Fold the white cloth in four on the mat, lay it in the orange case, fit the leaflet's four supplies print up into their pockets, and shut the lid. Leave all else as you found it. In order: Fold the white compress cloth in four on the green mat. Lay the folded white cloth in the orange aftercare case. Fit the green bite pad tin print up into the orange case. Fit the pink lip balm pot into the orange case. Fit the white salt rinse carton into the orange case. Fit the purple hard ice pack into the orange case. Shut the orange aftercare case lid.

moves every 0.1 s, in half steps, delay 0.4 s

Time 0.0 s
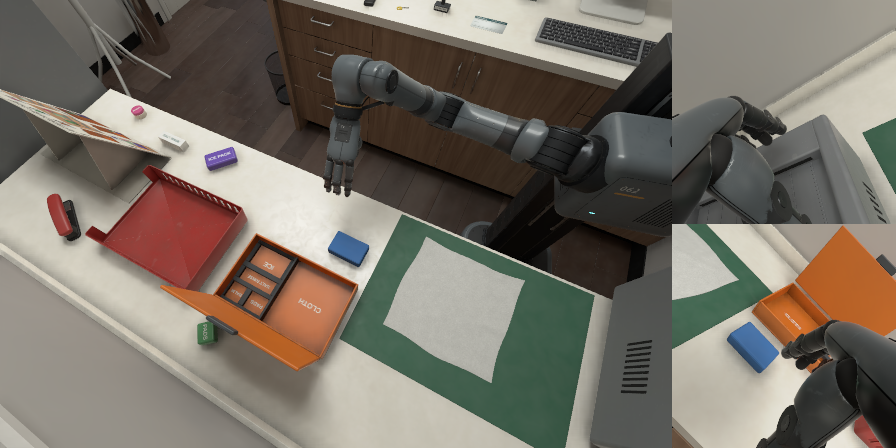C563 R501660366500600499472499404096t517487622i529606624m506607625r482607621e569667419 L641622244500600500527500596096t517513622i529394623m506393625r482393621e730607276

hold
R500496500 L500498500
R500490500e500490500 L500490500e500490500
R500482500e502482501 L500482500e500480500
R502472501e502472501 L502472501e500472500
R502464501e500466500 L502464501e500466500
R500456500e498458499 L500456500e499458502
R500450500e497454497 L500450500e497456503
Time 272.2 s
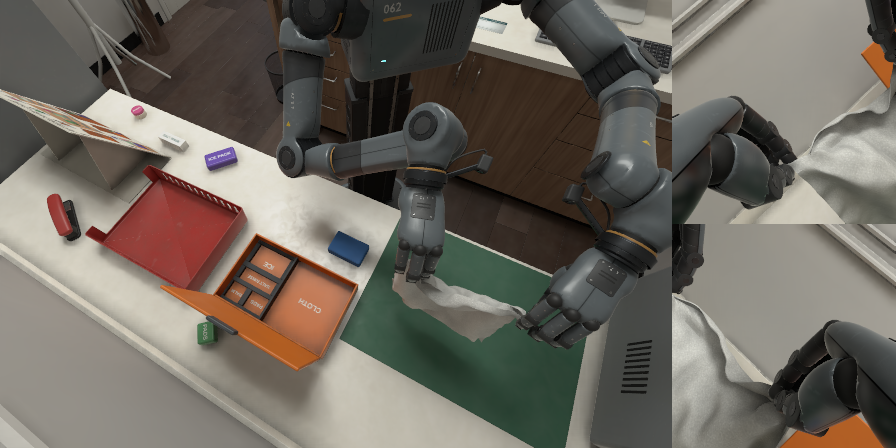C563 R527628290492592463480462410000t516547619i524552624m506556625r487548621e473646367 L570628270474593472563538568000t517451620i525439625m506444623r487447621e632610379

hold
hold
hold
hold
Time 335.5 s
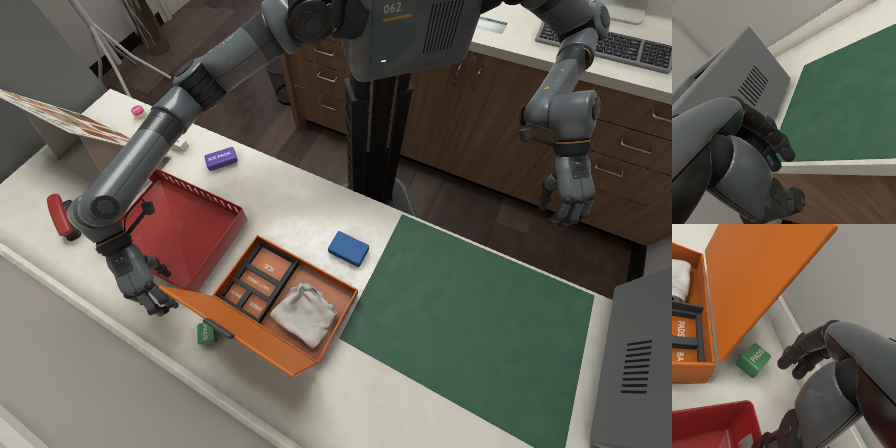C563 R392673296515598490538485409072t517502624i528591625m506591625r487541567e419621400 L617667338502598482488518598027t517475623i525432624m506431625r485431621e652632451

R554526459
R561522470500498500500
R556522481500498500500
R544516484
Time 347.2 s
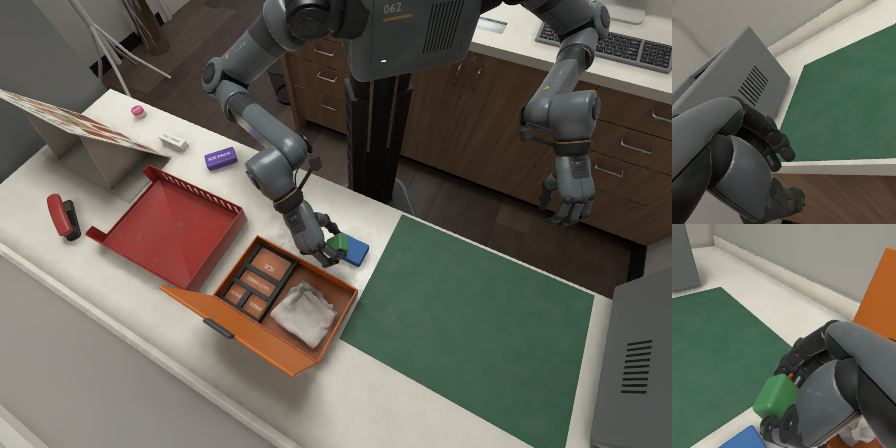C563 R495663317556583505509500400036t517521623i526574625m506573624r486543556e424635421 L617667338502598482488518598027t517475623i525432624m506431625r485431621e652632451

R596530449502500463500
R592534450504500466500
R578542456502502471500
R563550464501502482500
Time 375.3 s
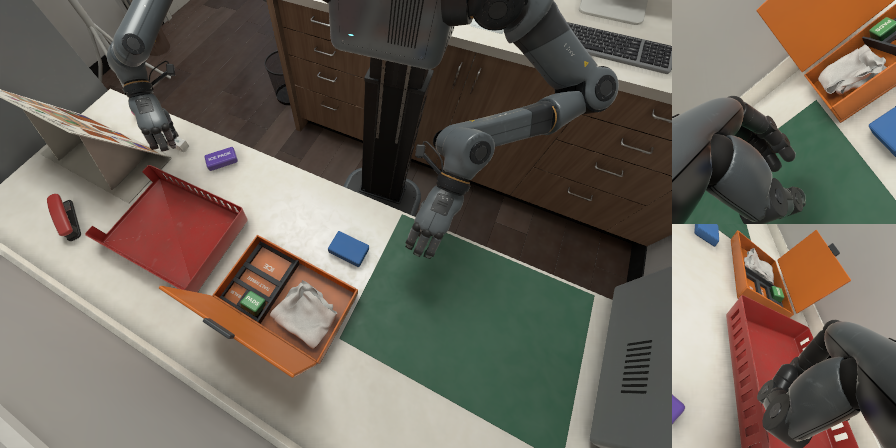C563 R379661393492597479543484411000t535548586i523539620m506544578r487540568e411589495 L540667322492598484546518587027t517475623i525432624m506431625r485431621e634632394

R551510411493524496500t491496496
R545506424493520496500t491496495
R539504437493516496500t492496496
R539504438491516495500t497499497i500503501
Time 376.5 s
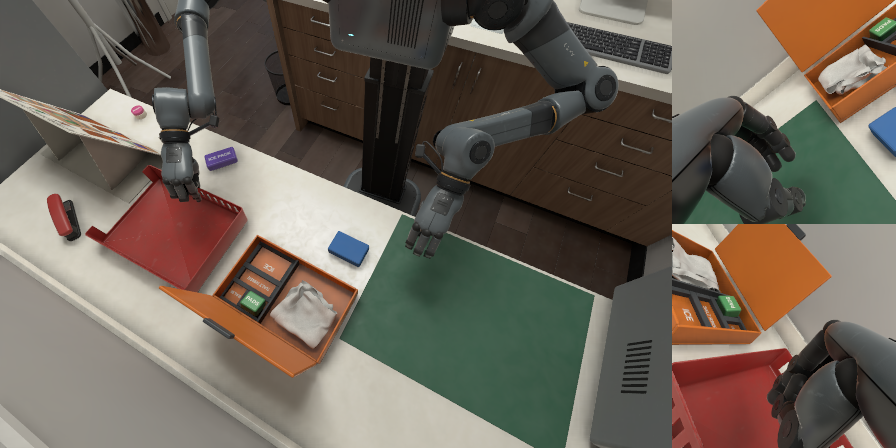C563 R402666352491595470508471405000t524543581i523547624m506544575r487540567e408612477 L540667322492598484546518587027t517475623i525432624m506431625r485431621e634632394

R573502394488530499500i500498499
R573502394488528499500i500499500
R568504395490528499500i500501500e588520392
R561510399490528499500i500501500e582502397
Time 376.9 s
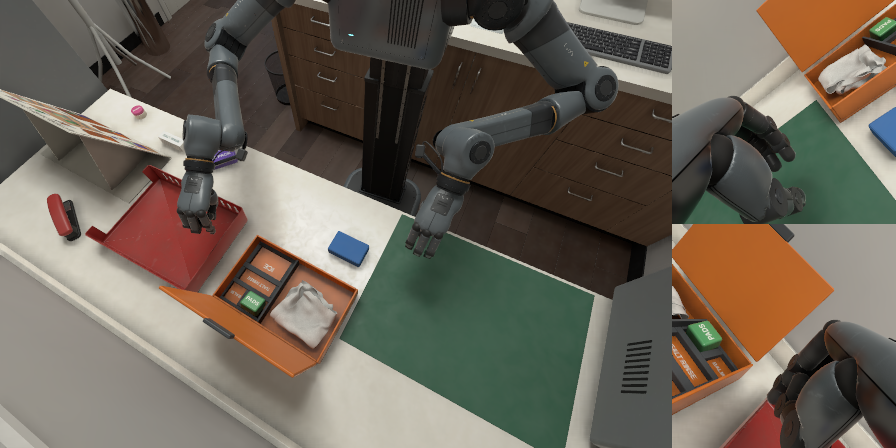C563 R415667329488593466487464408000t523544580i523547623m506544575r487540567e420639458 L540667322492598484546518587027t517475623i525432624m506431625r485431621e634632394

R549518406490524499500
R529530421492518500500i500501500
R511532443496512501500e533474445
R500522473e510482472
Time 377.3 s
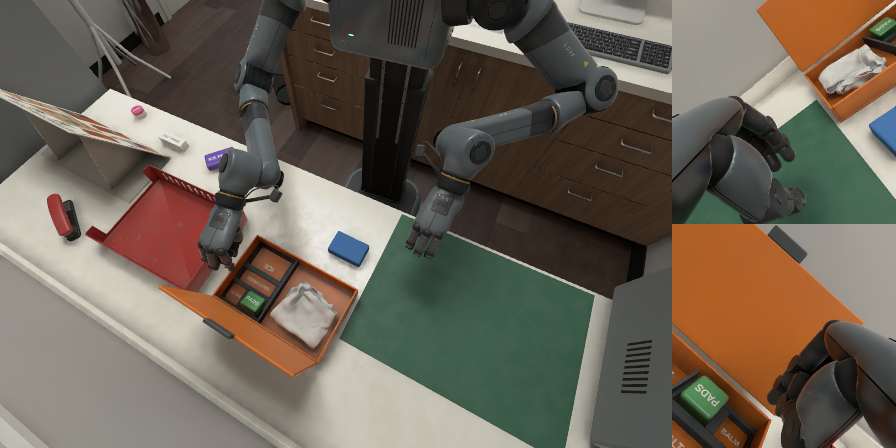C563 R430668306482591462467458415000t523544580i524548624m506544575r487540567e439648434 L540667322492598484546518587027t517475623i525432624m506431625r485431621e634632394

R495510494498502499500e500494494
hold
hold
R497516497
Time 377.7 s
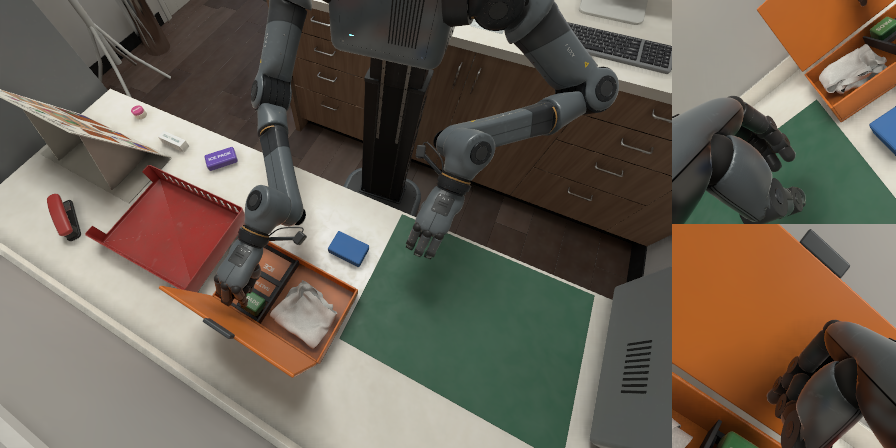C563 R437672289477589460456454423000t523544580i523547624m506544575r487540567e451644417 L540667322492598484546518587027t517475623i525432624m506431625r485431621e634632394

R495532490
R493538488
R493534490
R493530494
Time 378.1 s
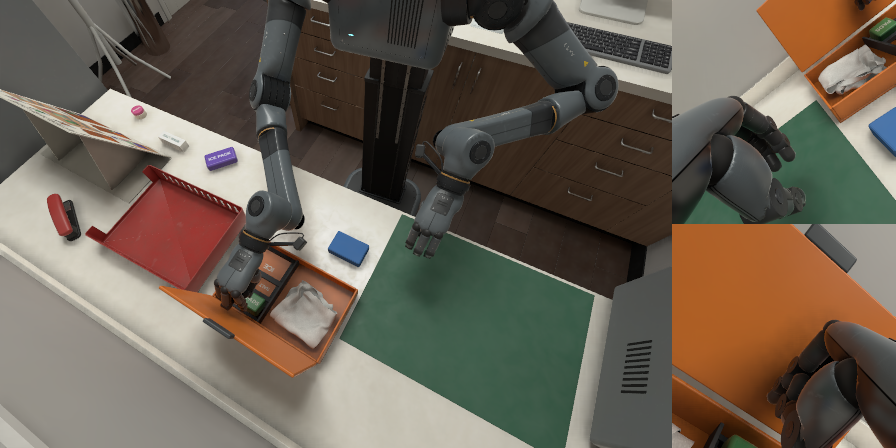C563 R437673288477588459455453424000t523544580i524547624m506544575r487540567e451644416 L540667322492598484546518587027t517475623i525432624m506431625r485431621e634632394

R497524497
R498516499m500501501
R499510502
R501506504
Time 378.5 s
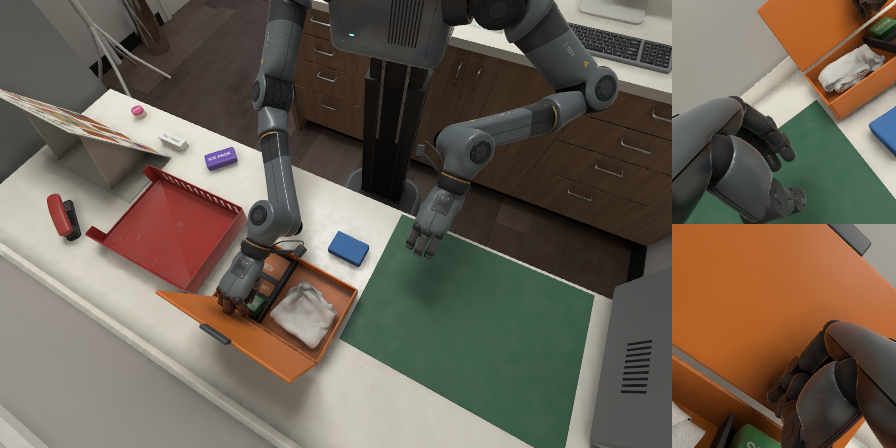C563 R435680287476588459455453424000t523544580i524547624m506543574r487540567e454643414 L540667322492598484546518587027t517475623i525432624m506431625r485431621e634632394

R501504504m500501501
R499504504
R499502504
R501500504
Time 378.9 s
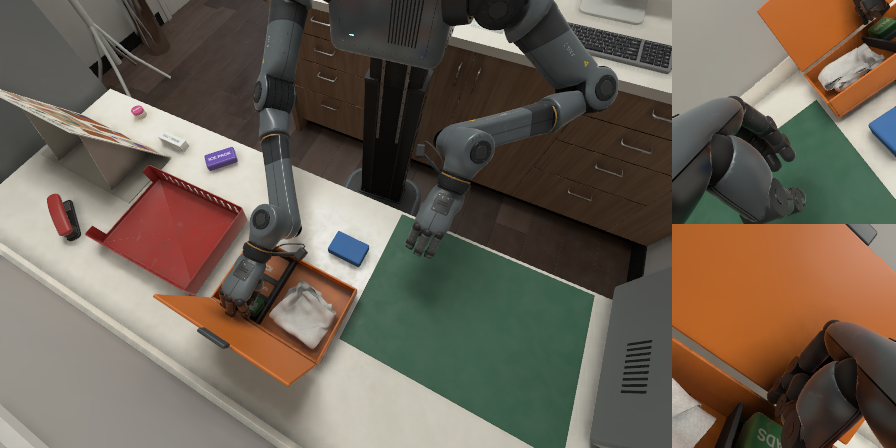C563 R436683287476588459456452424000t523544580i524547624m506543575r487540567e454643414 L540667322492598484546518587027t517475623i525432624m506431625r485431621e634632394

R502498507
R504486507e488500507
R506470508m500500499e481498507
R503458509
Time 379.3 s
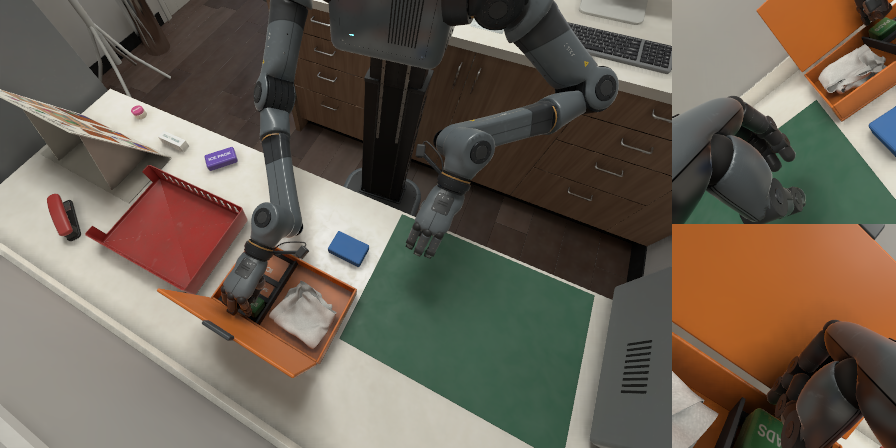C563 R436684288476588459456453424000t523544580i524547624m506544575r487540567e454644415 L540667322492598484546518587027t517475623i525432624m506431625r485431621e634632394

R503454509
R502454507
R505458506
R503474505
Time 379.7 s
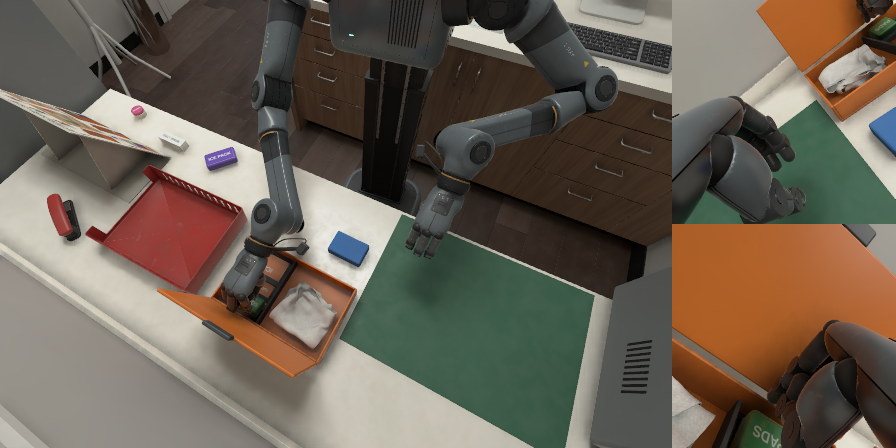C563 R437680289476588459455453424000t523544580i524547624m506544575r487540567e452644417 L540667322492598484546518587027t517475623i525432624m506431625r485431621e634632394

hold
hold
hold
R493518496495500503500
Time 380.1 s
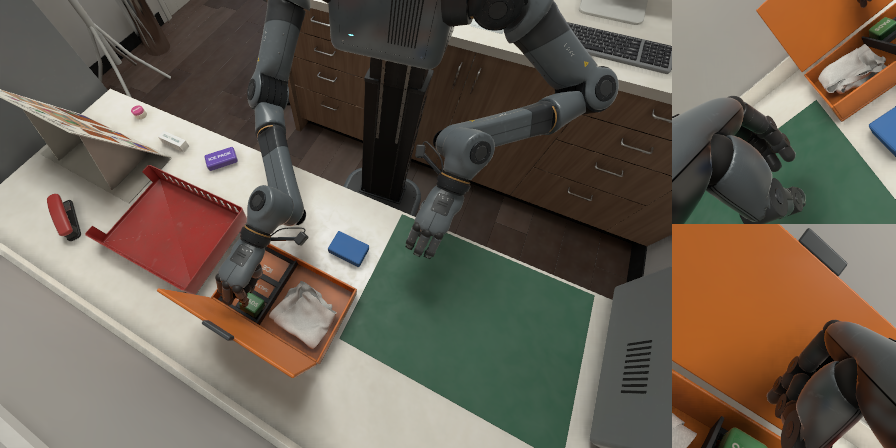C563 R438671291477588459455453424000t523544580i524547624m506544575r487540567e449644418 L540667322492598484546518587027t517475623i525432624m506431625r485431621e634632394

R485536494492500506500
R479546492490500505500
R479546492488500505500
R485546494490500505500
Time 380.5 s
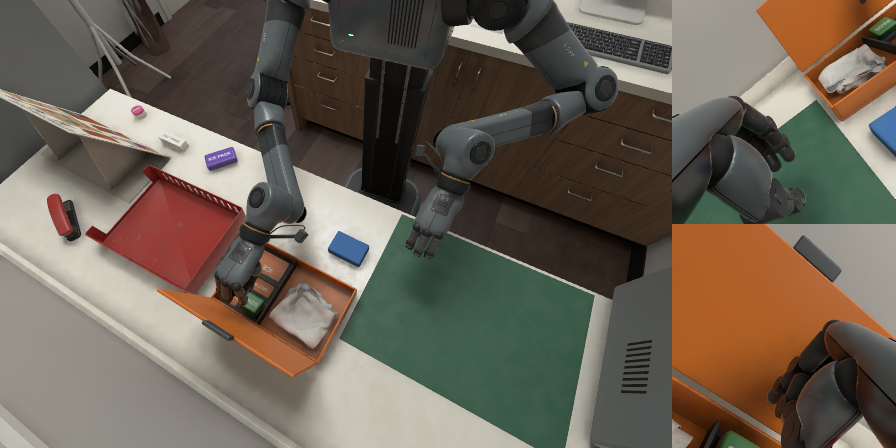C563 R438670291476588459456453424000t523544580i524547624m506544575r487540567e449644419 L540667322492598484546518587027t517475623i525432624m506431625r485431621e634632394

R489540495493500504500
R492530498
R498520499
R499514502
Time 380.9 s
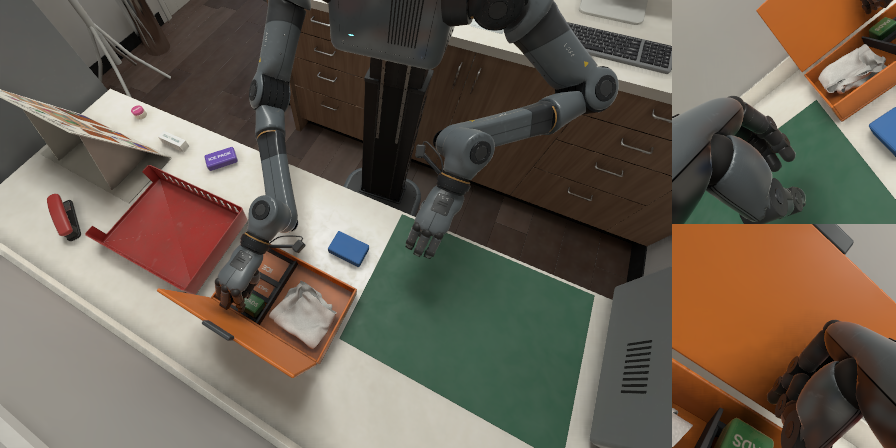C563 R433680289472584453458445428000t523544580i524547624m506544575r487540567e451645419 L540667322492598484546518587027t517475623i525432624m506431625r485431621e634632394

R501508502500498500500m500500501
R501508504
R502508507
R502508507
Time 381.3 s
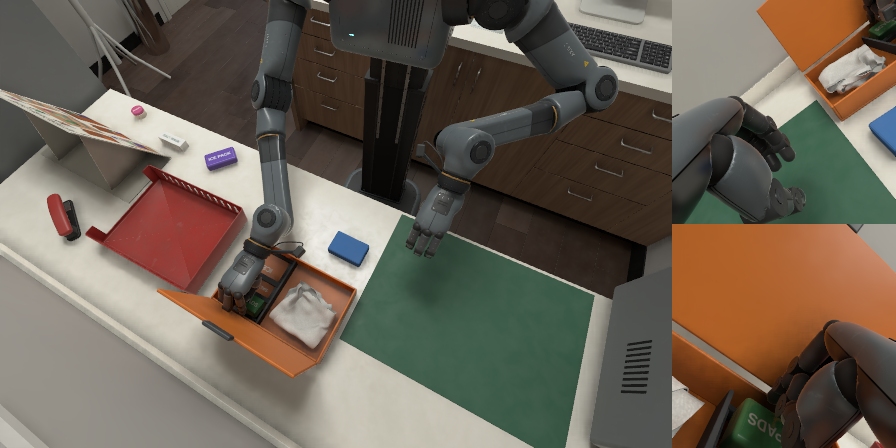C563 R432685289471582451458443429000t523544580i523547624m506544574r487540567e452645417 L540667322492598484546518587027t517475623i525432624m506431625r485431621e634632394

R504506507
R504498507
R502482507i500499500
R503464509
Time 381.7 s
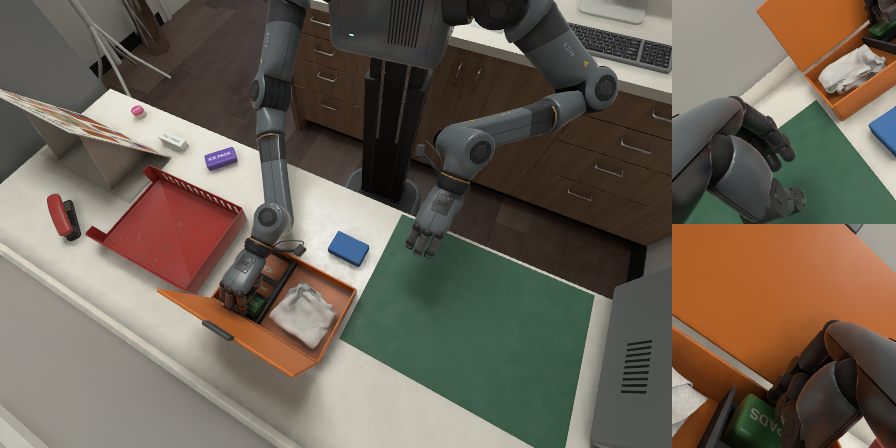C563 R433686290471582450459442429000t523544580i524549624m506544575r487540567e451645419 L540667322492598484546518587027t517475623i525432624m506431625r485431621e634632394

R503448509e483502514
R503446509i500499500e482498511
R504454507
R501472504
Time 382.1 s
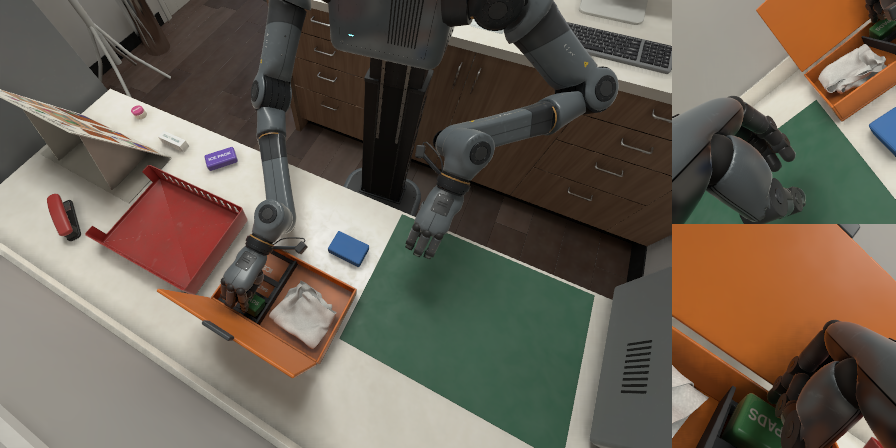C563 R433684291471582450459443429000t523544580i524548624m506544575r487540567e451647420 L540667322492598484546518587027t517475623i525432624m506431625r485431621e634632394

hold
hold
hold
R498514493
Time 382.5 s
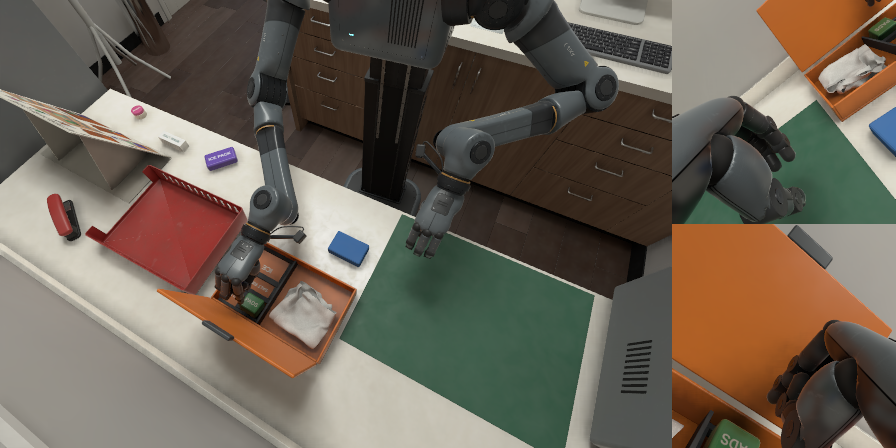C563 R434673293472582450459443429000t523544580i523547624m506544575r487540567e448647423 L540667322492598484546518587027t517475623i525432624m506431625r485431621e634632394

R494530486
R491540481
R491542483
R493536488
R498526493
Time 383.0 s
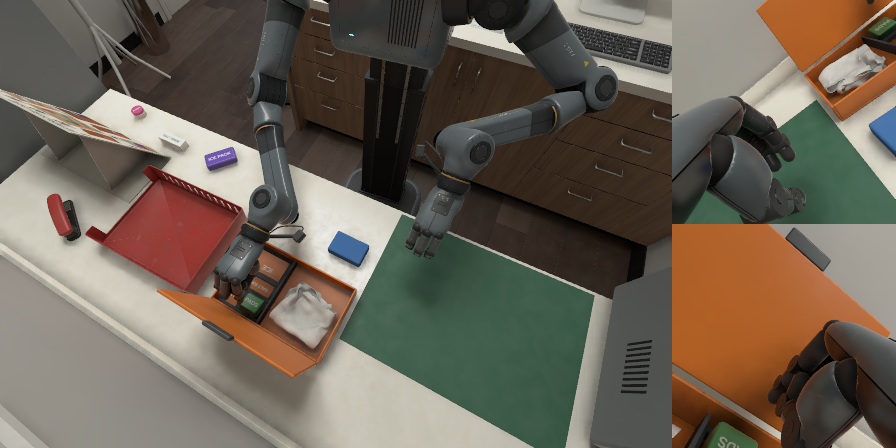C563 R434674292471582450459443429000t523544580i523547624m506544575r487540567e448647423 L540667322492598484546518587027t517475623i525432624m506431625r485431621e634632394

R499520498
R498516499
hold
hold
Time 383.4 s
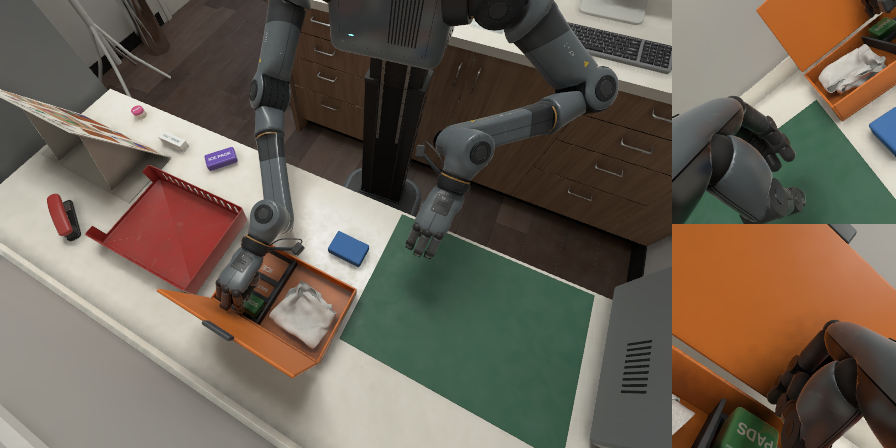C563 R432683289471582450459443429000t523544580i523547624m506544575r487540567e451645418 L540667322492598484546518587027t517475623i525432624m506431625r485431621e634632394

R499506502i500499500
R502504507
R502504507
R503504505
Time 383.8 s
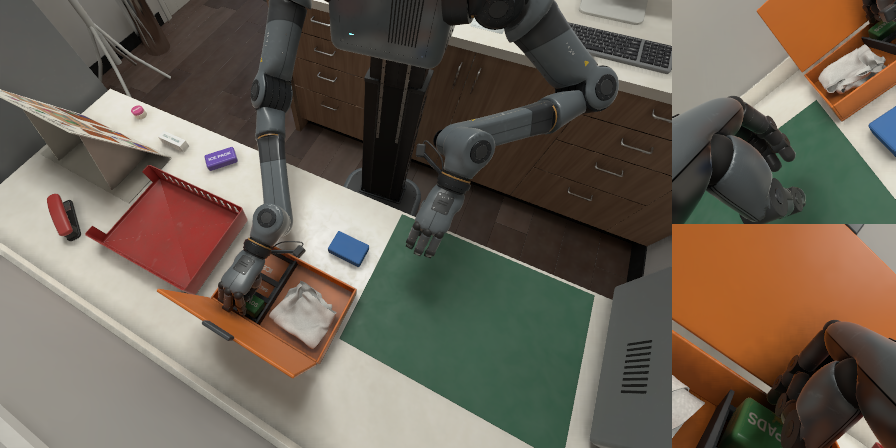C563 R432685289471582450459442429000t523544580i523547624m506544575r487540567e452644417 L540667322492598484546518587027t517475623i525432624m506431625r485431621e634632394

R503506505
R501506504
R501506502
R501506502i500499500
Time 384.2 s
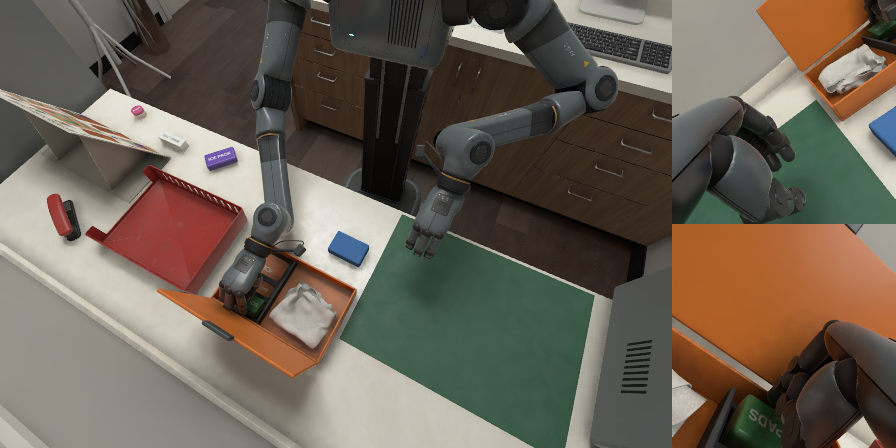C563 R433685290471582450459442429000t523544580i524549624m506544575r487540567e451645419 L540667322492598484546518587027t517475623i525432624m506431625r485431621e634632394

hold
hold
hold
R501482502
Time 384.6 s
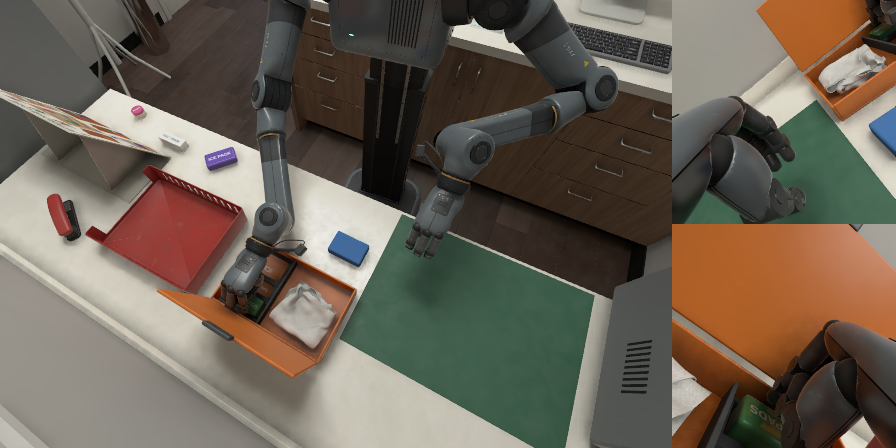C563 R433687290471582450459443429000t523544580i524548624m506544575r487540567e452646419 L540667322492598484546518587027t517475623i525432624m506431625r485431621e634632394

R502462507
R503450518502502499500
R504446530505504497500e479510527
R502446549513506491500
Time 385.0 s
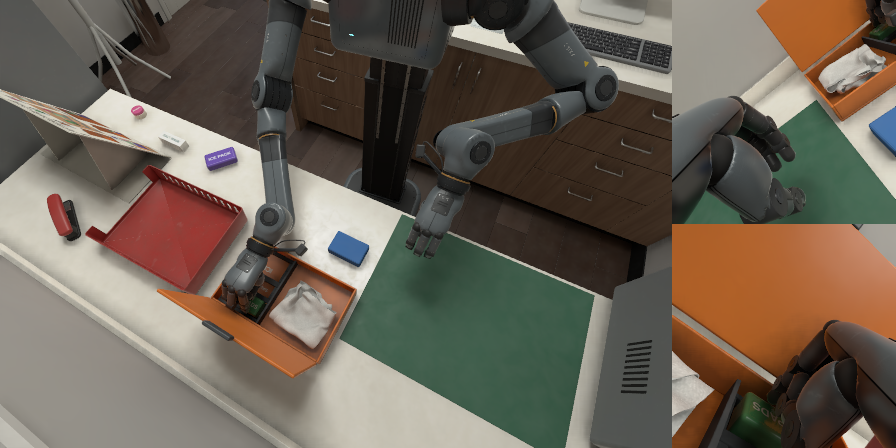C563 R433687291471582450459443429000t523544580i523547624m506544575r487540567e452646419 L540667322492598484546518587027t517475623i525432624m506431625r485431621e634632394

R499454568520508487500
R500458579525508486500
R500462579525508486500
R500470565522506488500
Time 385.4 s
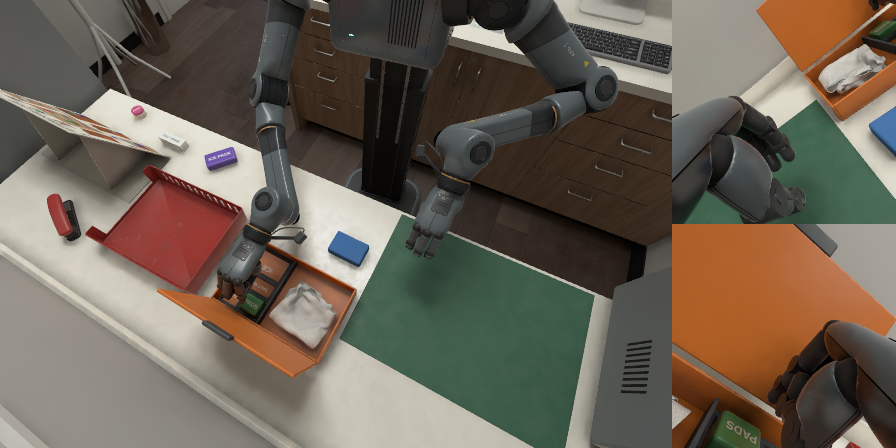C563 R434676295472584453457445428000t523544580i523547624m506544575r487540567e449648424 L540667322492598484546518587027t517475623i525432624m506431625r485431621e634632394

R500478548517504491500
R501490525510504495500
hold
hold
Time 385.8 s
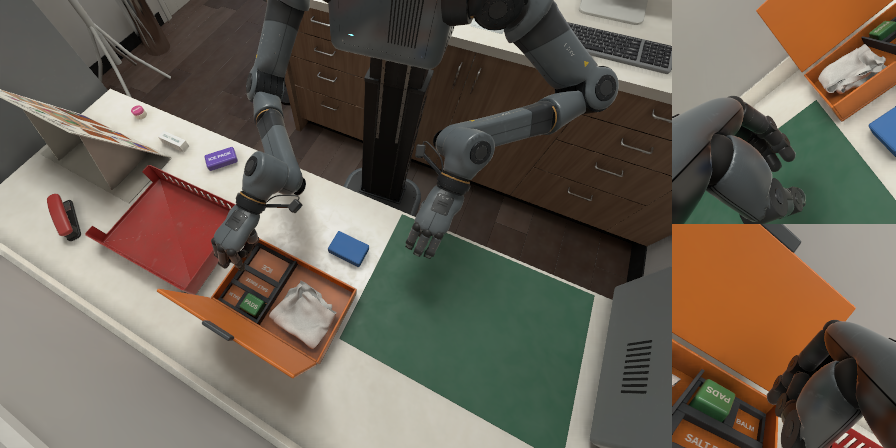C563 R435667313480593470447464423000t523544580i523547624m506544575r487540567e444651434 L540667322492598484546518587027t517475623i525432624m506431625r485431621e634632394

hold
hold
Rt500500508i501508503m500500504
Rt498492528i502523505m500505522
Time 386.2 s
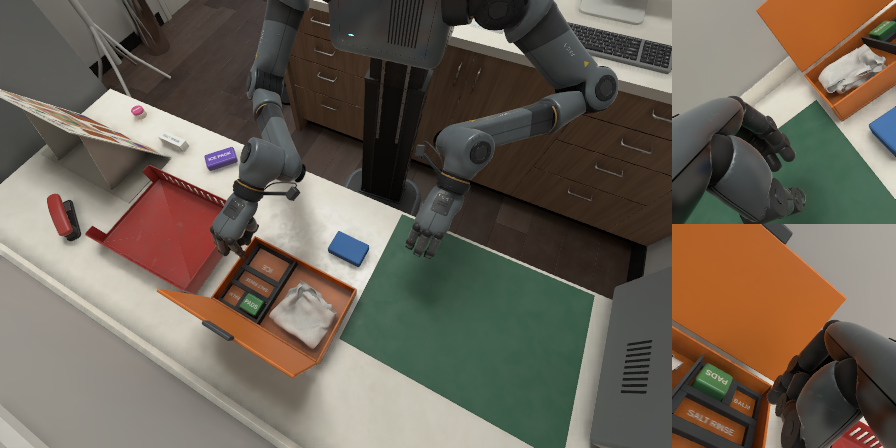C563 R435666317482595475445469422000t523544580i523547624m506544575r487540567e444652435 L540667322492598484546518587027t517475623i525432624m506431625r485431621e634632394

Rt495468542i504543503m500529543
Rt495449534i505549498m500552543
Rt496450516m500553527
Rt498470502i502522495m500538508
Rt499487497m500519500
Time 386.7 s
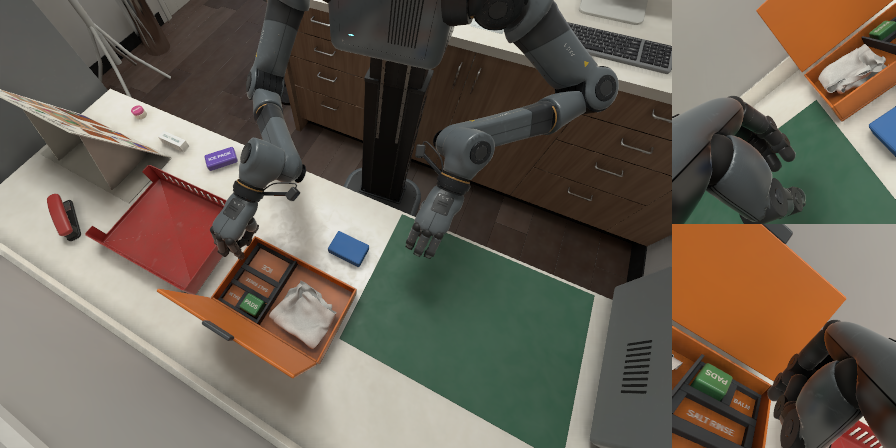C563 R435666317482595475445469422000t523544589i524555626m506544582r487540567e444652434 L540667322492598484546518587027t517475623i525432624m506431625r485431621e634632394

Rt500495499
Rt500497499
hold
R490500512e488498511
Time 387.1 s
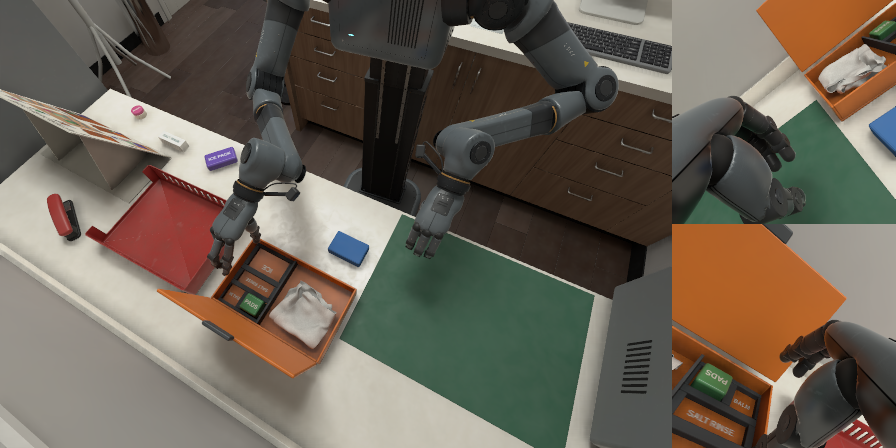C563 R435666317482595475445469422092t517492623i529603625m506599625r487540567e444652434 L540667322492598484546518587027t517475623i525432624m506431625r485431621e634632394

R472502531502502499500e479502529
R450504556503502497500t500512502i500495501m500495500
R433506580503502497500t500517502i499490501m500489500
R423508592505504497500t500517501i499489501m500488500
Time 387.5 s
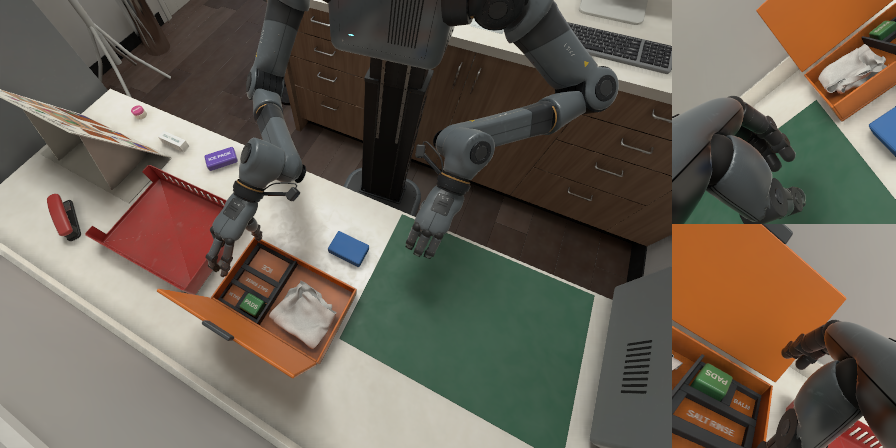C563 R435666317482595475445469422096t517487622i529606623m506607625r487540567e444652434 L540667322492598484546518587027t517475623i525432624m506431625r485431621e634632394

R417508597506504495500t500513500i499487500m500488500
R417508597506504495500t500506500i499488500m500488500e471490592
R417508597505504497500t500506500i499488500m500488500e473484592
R417508597507504498500t500508500i500500501m500499500e478480589
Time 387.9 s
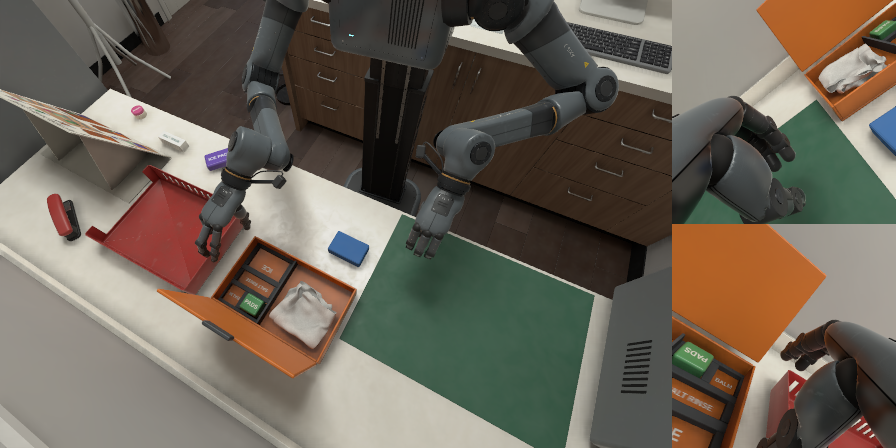C563 R426667328483596476444471422089t517496623i529601625m506602625r487540567e439653445 L540667322492598484546518587027t517475623i525432624m506431625r485431621e634632394

R417508597506506495500t500503500i500499500m500499500e485476585
R417508599506506495500i500499500m500499500
R419508599505504497500t500504500i500494500m500494500r500500499
R419508597507504498500t500511499i499493499m500492499r500500497
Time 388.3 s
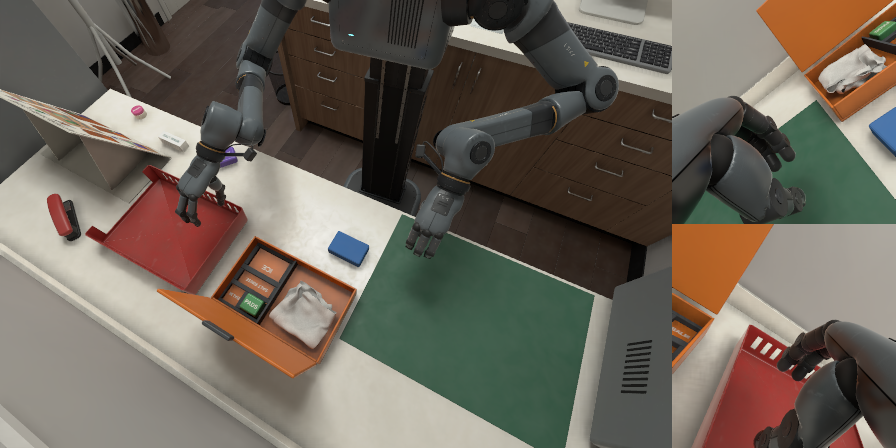C563 R408668349485597480441475423061t517508624i527586625m506587625r487540567e433651465 L540667322492598484546518587027t517475623i525432624m506431625r485431621e634632394

R419506597507504496500t500499500i500498500m500498500r500501500
R417506597506504495500r500500501
R417506599505504497500
R417504599505504497500
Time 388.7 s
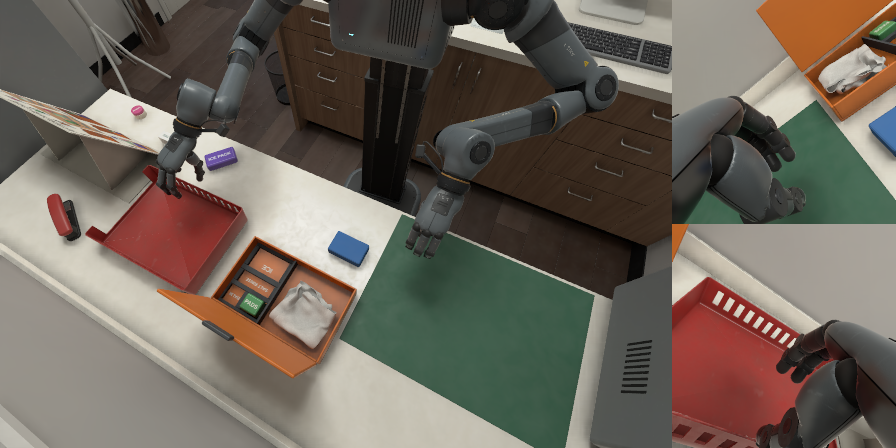C563 R390670371488598484438480424055t517512624i527584625m506585625r487540567e431645484 L540667322492598484546518587027t517475623i525432624m506431625r485431621e634632394

R417504599506504495500
R419504597506504495500
R419502597505504497500
R417502599505506497500
